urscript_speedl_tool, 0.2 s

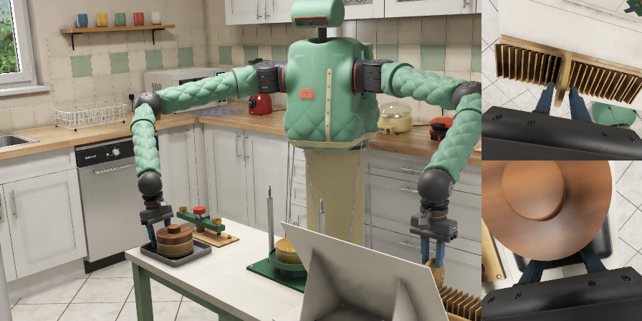R -313 733 1858, 15 98 -15, -70 0 -71, 60. L 481 634 1379, 0 100 0, -67 0 74, 28. Base. Camera 762, -1 24 97, 100 5 0

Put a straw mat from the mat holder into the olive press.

speedl(in_tool([0.000, 0.000, 0.000, 0.00, 0.00, 0.00]), a=5) # right
rq_move(116) # right
speedl(in_tool([0.000, -0.003, 0.001, 0.00, 0.00, 0.00]), a=5) # left
rq_move(254) # left
set_base([0.000, 0.000, 0.00])
